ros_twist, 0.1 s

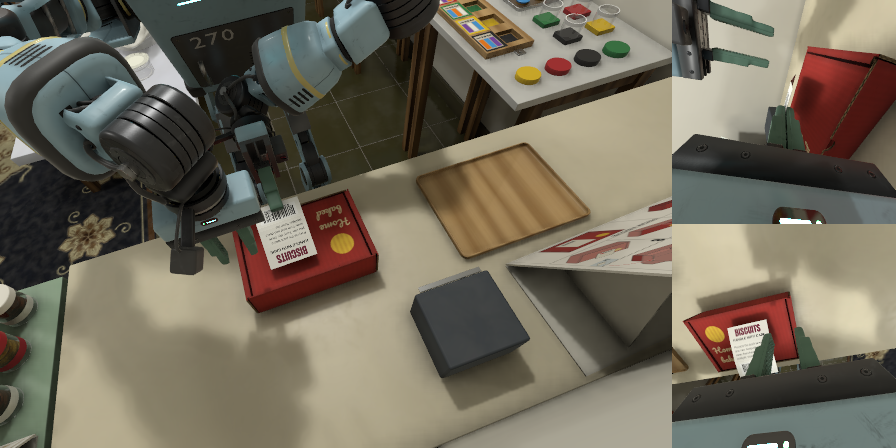R 640 -99 152, 0 1 -100, 0 -100 -1, 30. L 561 -30 123, 97 0 -26, -26 0 -97, 0. Base. Camera 913 -13 568, -53 11 -84, 33 94 -8

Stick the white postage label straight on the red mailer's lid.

right_twist: {linear: {x: 0.011, y: 0.150, z: -0.073}, angular: {x: 0.00, y: 0.00, z: 0.00}}
right_gripper: {position: 0.030}
left_twist: {linear: {x: -0.010, y: 0.000, z: -0.073}, angular: {x: 0.00, y: 0.00, z: -0.04}}
left_gripper: {position: 0.000}
cmd_vel: {linear: {x: 0.000, y: 0.000}, angular: {z: 0.00}}
